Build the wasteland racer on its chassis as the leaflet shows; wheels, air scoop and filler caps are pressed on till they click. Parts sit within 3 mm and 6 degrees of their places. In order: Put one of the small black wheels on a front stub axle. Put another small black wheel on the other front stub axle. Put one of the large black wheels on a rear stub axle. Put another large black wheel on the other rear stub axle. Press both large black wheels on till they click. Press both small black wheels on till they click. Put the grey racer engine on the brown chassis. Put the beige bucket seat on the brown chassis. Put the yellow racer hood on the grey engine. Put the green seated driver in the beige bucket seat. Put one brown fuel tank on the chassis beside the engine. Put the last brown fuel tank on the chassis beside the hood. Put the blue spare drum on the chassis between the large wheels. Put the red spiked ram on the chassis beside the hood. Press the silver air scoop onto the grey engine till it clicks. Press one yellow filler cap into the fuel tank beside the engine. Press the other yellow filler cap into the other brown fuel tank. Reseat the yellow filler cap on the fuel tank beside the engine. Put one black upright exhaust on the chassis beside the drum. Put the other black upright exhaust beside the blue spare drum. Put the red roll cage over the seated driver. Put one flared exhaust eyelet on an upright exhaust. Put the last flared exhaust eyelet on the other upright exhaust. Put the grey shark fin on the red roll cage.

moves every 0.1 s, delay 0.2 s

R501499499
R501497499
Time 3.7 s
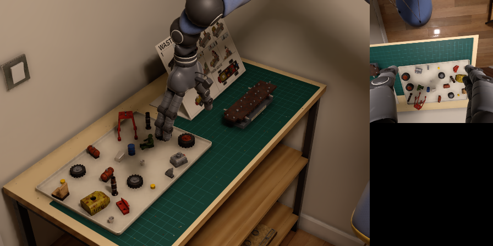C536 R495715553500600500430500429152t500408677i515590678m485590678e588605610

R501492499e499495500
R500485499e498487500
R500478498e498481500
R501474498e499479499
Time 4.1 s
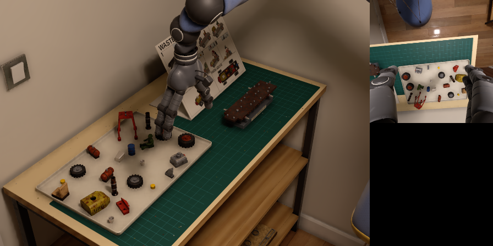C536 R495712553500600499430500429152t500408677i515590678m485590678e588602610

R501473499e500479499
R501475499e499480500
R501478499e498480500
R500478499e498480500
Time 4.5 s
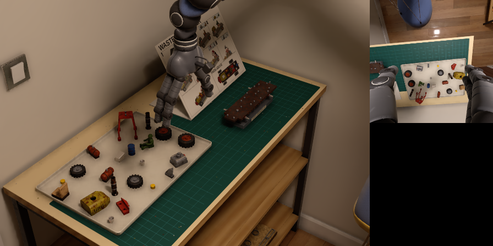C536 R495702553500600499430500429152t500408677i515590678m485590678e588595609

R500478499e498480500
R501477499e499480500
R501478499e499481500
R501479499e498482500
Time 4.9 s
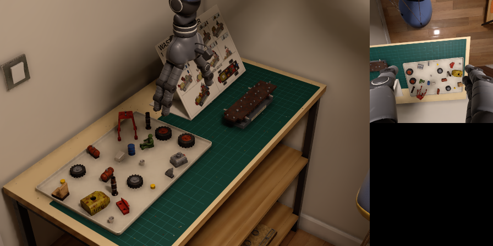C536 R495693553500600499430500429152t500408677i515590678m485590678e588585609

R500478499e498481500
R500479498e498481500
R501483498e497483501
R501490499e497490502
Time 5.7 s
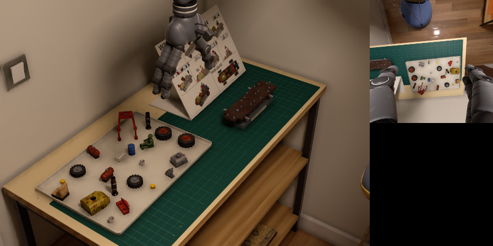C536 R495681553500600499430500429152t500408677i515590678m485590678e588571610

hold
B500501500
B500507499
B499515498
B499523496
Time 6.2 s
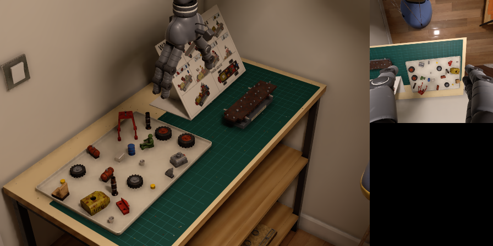C536 R495681553500600499430500429152t500408677i515590678m485590678e588571610

B498531495
B498539494
B498545493
B498551492
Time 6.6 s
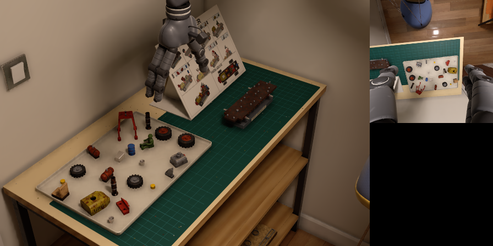C536 R489681548500600499429499429152t500408677i515590678m485590678e582571603

B497557491
B497562490
B497565490
B497568490
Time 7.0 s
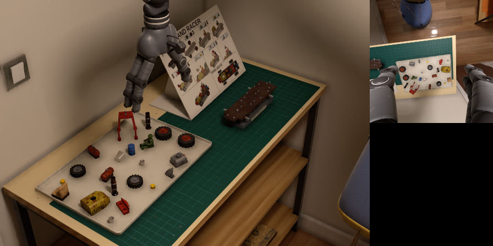C536 R476681536500600499428499431152t500408677i515590678m485590678e571571589

B497569489
B497570489
B497569489
B497566490
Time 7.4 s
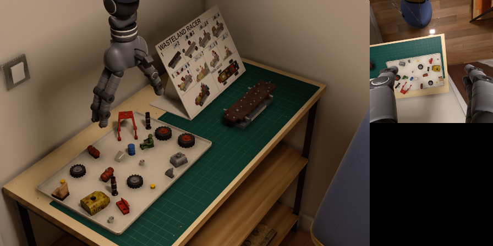C536 R459681520500600499425500433152t500408677i515590678m485590678e555571571

B497564490
B497560491
B498555491
B498550492
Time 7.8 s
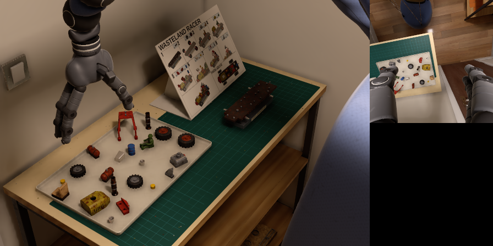C536 R438681504500600499423500436152t500408677i515590678m485590678e534571550

B498544493
B498536495
B499528496
B499520497
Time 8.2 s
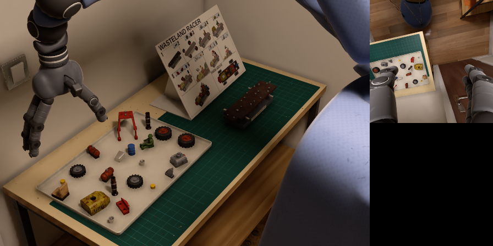C536 R426681494500600500422500438152t500408677i515590678m485590678e525571540

B499512498
hold
hold
hold
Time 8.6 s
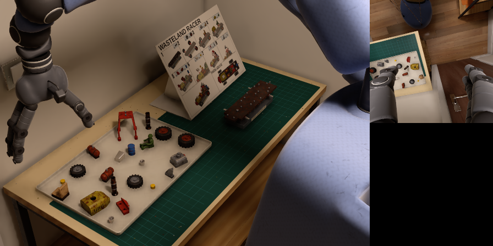C536 R420681490500600500421500438152t500408677i515590678m485590678e520571535

hold
hold
R503501504501498500500t500502500i500498500m500498500
R508504513501496501500t500511500i500489500m500489500
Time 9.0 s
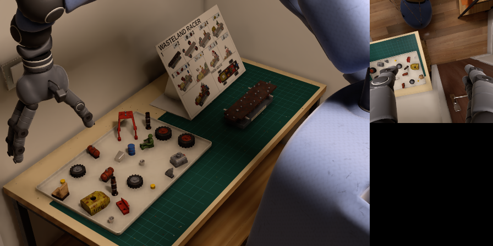C536 R420681490500600499421500438152t500408677i515590678m485590678e519571534

R513515523501493502500t500512500i500488500m500488500
R517527530501491503500t500511499i500489499m500489499
R519535534502491503500t500508499i500490499m500490499e516513531
R519537534502491503500t500506500i500489500m500489500e517514530
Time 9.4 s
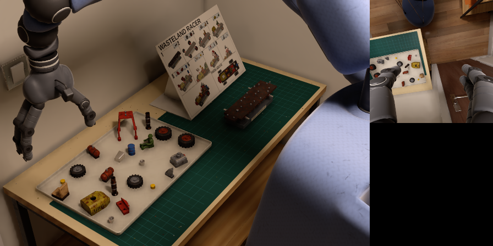C536 R424686497498600501426499432137t500419677i515579679m485579679e524573543

R519538533502490503500t500506500i500488500m500488500e516516530
R518538532502490503500t500506500i500488500m500488500e516519530
R518539532502491502500t500507500i500488500m500488500e515519528
R518540532502491502500t500508500i500488500m500488500e515521527
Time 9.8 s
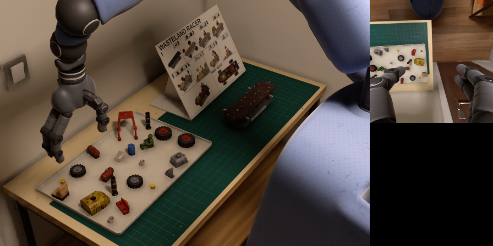C536 R431700510494600502435498424119t500426677i515568678m485568678e530578552

R517539532502491503500t500508500i500488500m500488500e515521527
R517540531502491503500t500509500i500488500m500488500e516521526
R517540531502491503500t500509500i500488500m500488500e515523525
R517540531502491502500t500510500i500488500m500488500e515525524
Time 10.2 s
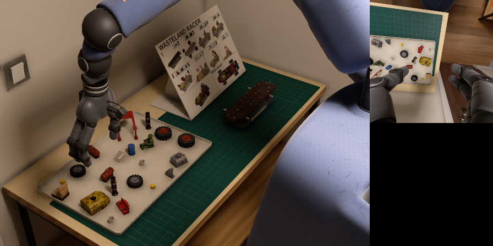C536 R439719526490599504448498415093t500436677i515552678m485552678e539587566

R517540531502492502500t500510500i500495500m500495500e516525524
R517541531502492503500t500510500i500495500m500495500e516526523
R516541531502492503500t500512500i500497500m500497500e516526522
R516541531501492503500t500507500i500499500m500499500e516527521
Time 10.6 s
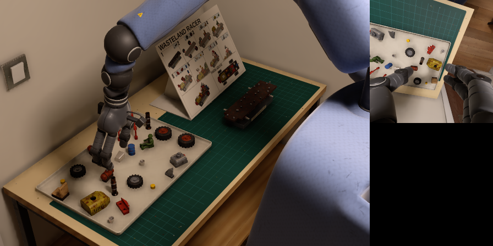C536 R447737540486599505459499409070t500448677i515541678m485541678e545597576

R515541530501492502500t500506499i500493499m500493499
R515541530502493502500t500503500i500499500m500499500
R514540527502495502500t500506499i500496499m500496499e522548526
R511536523501496502500t500514497i500491498m500491498e529560530
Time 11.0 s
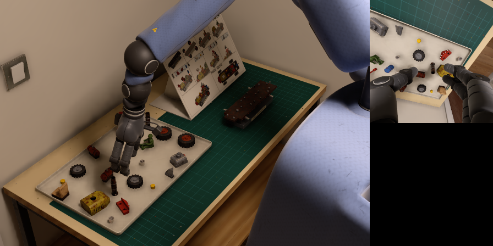C536 R453753552483598504469499405059t500457677i515538678m485538678e550605582

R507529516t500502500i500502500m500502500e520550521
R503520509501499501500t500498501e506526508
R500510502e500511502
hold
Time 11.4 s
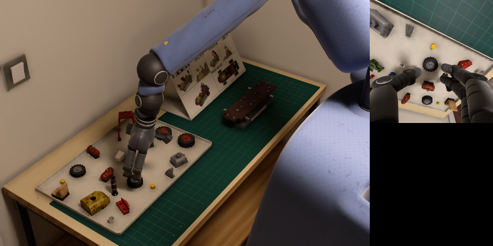C536 R458769562481598504475499403042t500467675i515531677m485531677e559625592

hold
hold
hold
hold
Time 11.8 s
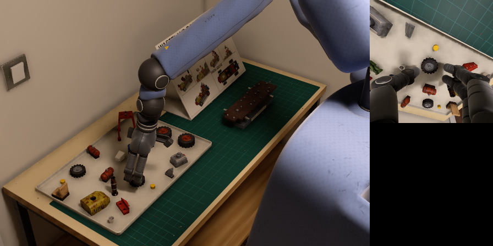C536 R458772563480598505476500403054t500461677i515538678m485538678e559627592

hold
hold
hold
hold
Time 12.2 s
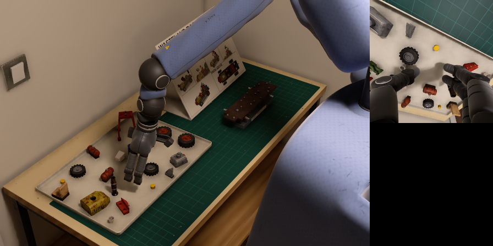C536 R458772563480598505476500403054t500461677i515538678m485538678e560627592

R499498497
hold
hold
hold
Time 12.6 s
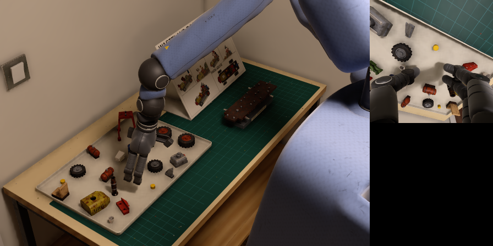C536 R458772563480598505476500403054t500461677i515538678m485538678e559627592

R503490502500502500500
R508482507500506500500
R517482518500513500500
R525491527500519500500e525499509
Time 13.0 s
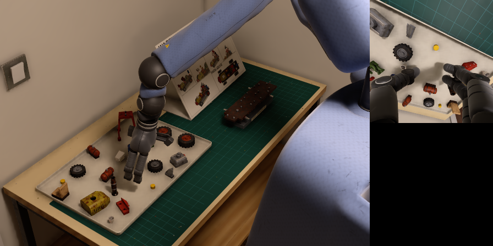C536 R458770564480598506473500404054t500461677i515538678m485538678e560626592

R527501532500520500500e524504509
R524509530500518500500e519511508
R514514520500511499500e511514506
R506515510e502513503
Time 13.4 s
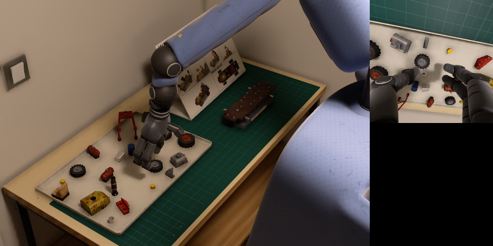C536 R470768577482598511447500415054t500461677i515538678m485538678e572626596

R501510502501501500500
hold
hold
hold
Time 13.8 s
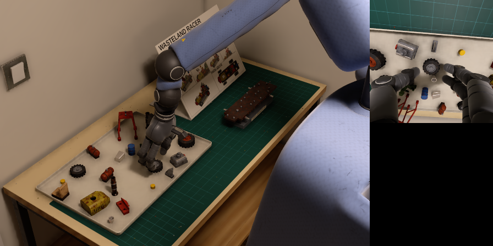C536 R471773580483598512444500417054t500461677i515538678m485538678e573629597

hold
hold
R500502500
R500505501
R499510501
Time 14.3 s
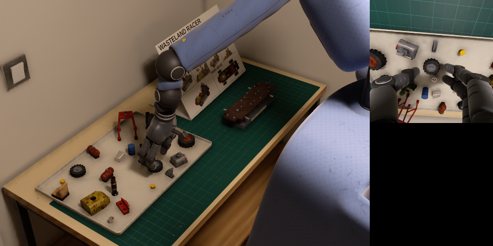C536 R472773580483598512444500417054t500461677i515538678m485538678e573629597

R498513500
R498513500
R498509500e500517502
Re502513502
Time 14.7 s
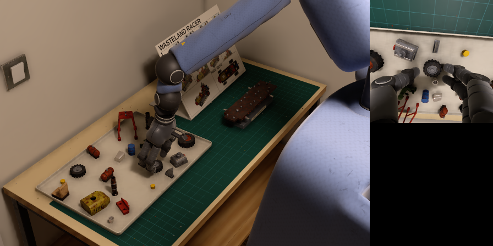C536 R471778581483598512444500417054t500461677i515538678m485538678e572633597

R500500499
hold
hold
R500500498t500505500i500492500m500492500
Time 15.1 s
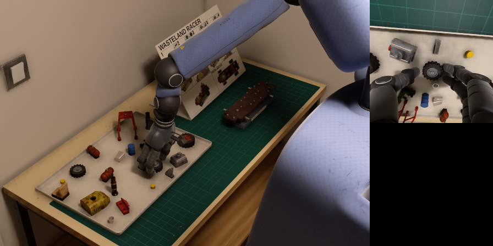C536 R471780582483598512444500417054t500461677i515538678m485538678e573636598

Ri500491500m500491500
Rt500505500i500496500m500496500
Rt500505500i500496500m500496500
Rt500505499
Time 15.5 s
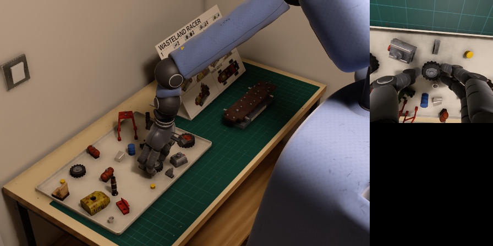C536 R471780581483598512444500417044t500465677i515531678m485532678e573636598

R499499499t500513496i500491498m500489498
Rt500522493i500483496m500483495
R500497499t500523492i500482495m500481494
R501492499t500524492i500481495m500480494
R502484500500501501500t500523492
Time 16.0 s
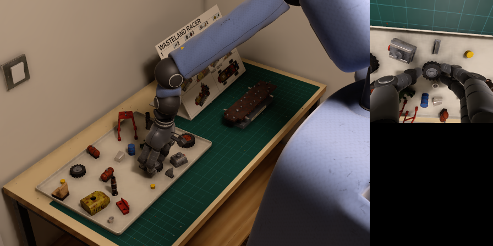C536 R471780582483598512444500417040t500468676i515530678m485531678e573636598

R507474502497505504500t500522493i500482495m500481495
R514467504494509507500m500482495e543488509
R522469508491513510500e560489511
R525475509489516513500t500521493i500483495e571501511
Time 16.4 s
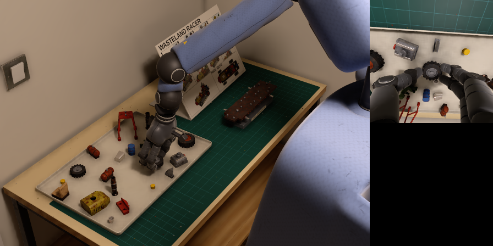C536 R472774582481598511441497419039t500468676i515530678m485530678e578633599

R527482510487518514500t500520493i500484495m500483495e581514510
R527486510487518515500e583523506
R528489511487518515500t500520494e582525501
R530493511486519516500e581528495
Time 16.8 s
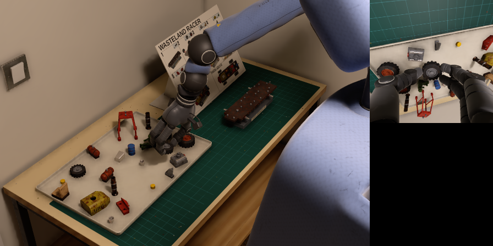C536 R483763587463593502426472439039t500468676i515530678m485530678e614634603

R530494511486520517500e583530491
R532496511486521517500
R533497513485522518500
R535501512485522519500
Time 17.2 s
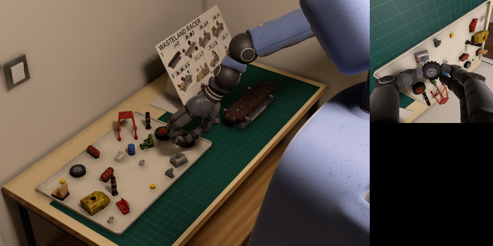C536 R495760592443582499422446469039t500468676i515530678m485530678e647645599

R535500514485522520500
R535502513485522519500
R534504513485522519500e553521472
R533503512485522519500e542516475
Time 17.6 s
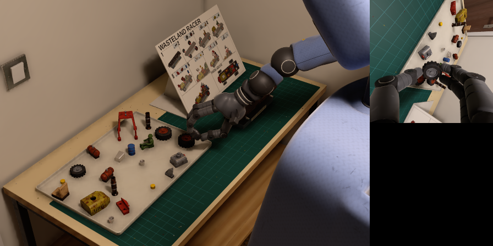C536 R507759597426567503433426503039t500468676i515530678m485530678e670655591

R532504512486521518500
R531505512487520517500
R530507512487520517500
R530507512487520517500
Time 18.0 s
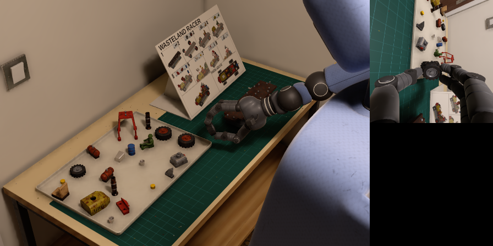C536 R523761603414547519464416541039t500468676i515530678m485530678e691663578

R531508513487521516500
R532509513487521516500
R532510514487521517500
R534512517486522518500e496516500
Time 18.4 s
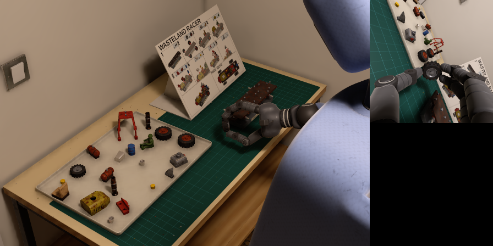C536 R534763609412534535493421561039t500468676i515530678m485530678e696667574

R537514519486523518500
R536516522487521516500
R532520523490516512500
R521518521495510508500
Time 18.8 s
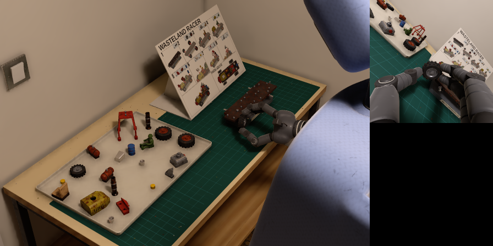C536 R549767617420522555532438571039t500468676i515530678m485530678e697672573

R507514517498505504500
R497508510
R496503503
R499500499
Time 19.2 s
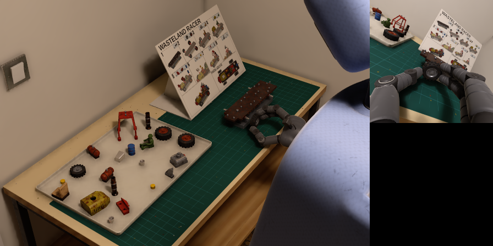C536 R559775627426518565550451571039t500468676i515530678m485530678e694678574

hold
hold
hold
hold
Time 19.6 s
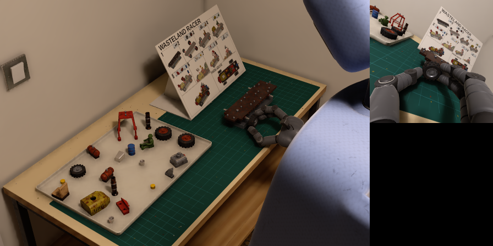C536 R558775627427518565551450570039t500468676i515530678m485530678e694678574

hold
R497498500500502500500
R495498502
R493498502500502499500
R494498503e493500505
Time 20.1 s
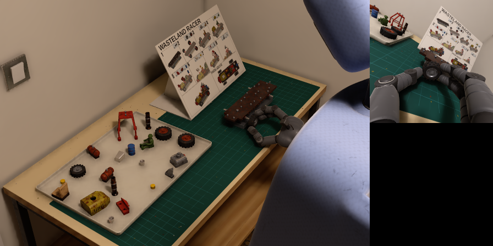C536 R558776628427518566551450570039t500468676i515530678m485530678e693679574

R494498502
R495498502
R496498501
R497498500
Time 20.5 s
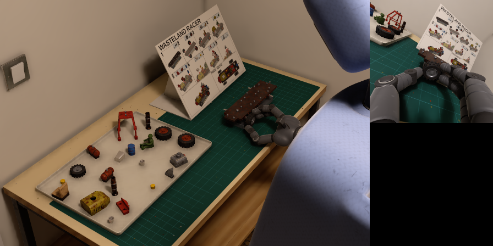C536 R556775629429519567552450569039t500468676i515530678m485530678e691679576

hold
hold
R500499499
hold
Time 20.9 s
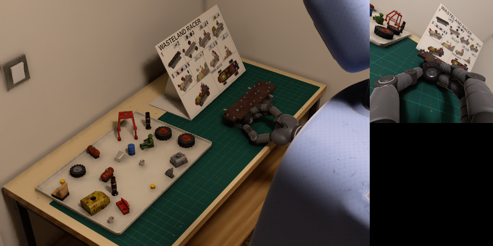C536 R554775630429519568552450569039t500468676i515530678m485530678e690679576

Rt500515496i500488497m500487497
Rt500505499i500496499m500496499
R499499499t500499500i500501500m500501500
Rt500498500i500502500m500502500
Rt500497500i500503500m500503500
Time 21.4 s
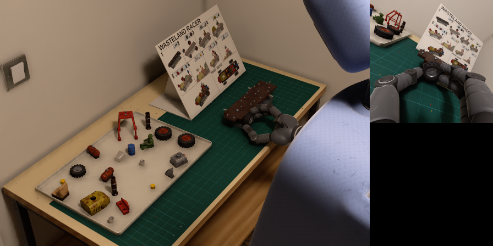C536 R554775630429519567552450569040t500468676i515530678m485531678e690679576

Rt500496500i500504500m500504500
R500497498t500495500i500505500m500505500
R504490494t500497500
R505481488501499499500t500498500m500502500
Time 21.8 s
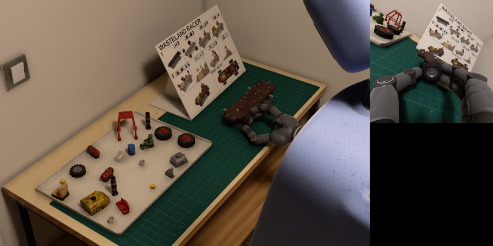C536 R554776630429519567552450569047t500464676i515534678m485534678e690680576

R495471482502495495500
R481466479503492491500
R470469478504489487500
R464476479504487485500
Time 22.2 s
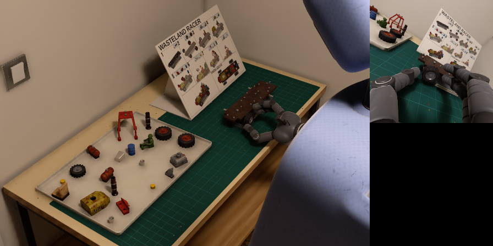C536 R554769626428520566549448570054t500461676i515537678m485538678e695675574

R462482481503486484500e498483504
R462486481503487484500e493484508
R463488483504487484500e489488510
R462490482504487484500e482490514
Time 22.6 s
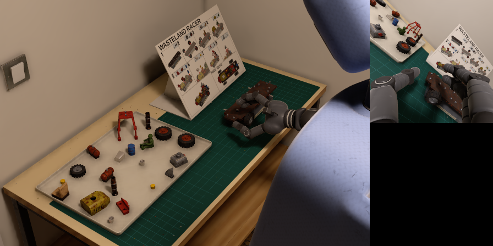C536 R540759618423532555525436573054t500461676i515538678m485538678e697668574

R462491484503487484500
R461492484503487484500
R461493484504487484500
R460494484504487484500e456485525
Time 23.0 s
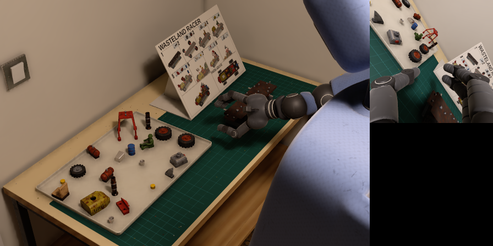C536 R524756611423547543497430571054t500461676i515538678m485538678e689664580

R459494484504487483500
R457495484504487483500
R456496483504487483500
R455497483504487482500
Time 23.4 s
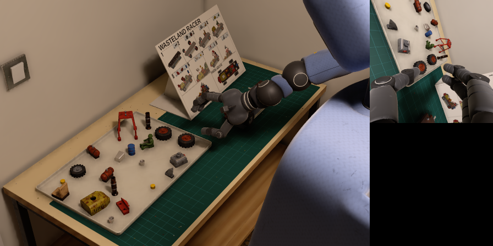C536 R507755605428561532468429563054t500461676i515538678m485538678e671659590

R454497484504487482500
R454498484504488482500
R455499483504488483500
R455500482504488483500e415480506
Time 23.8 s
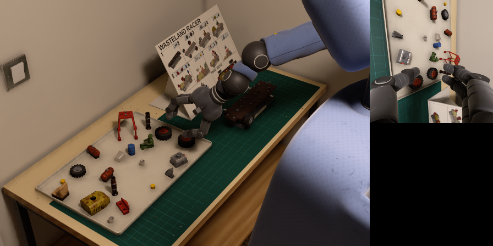C536 R488755599439576523440437550054t500461676i515538678m485538678e642652601

R456501483504488484500e416477500
R456501483504488484500
R456502484504489485500
R455501484504489485500
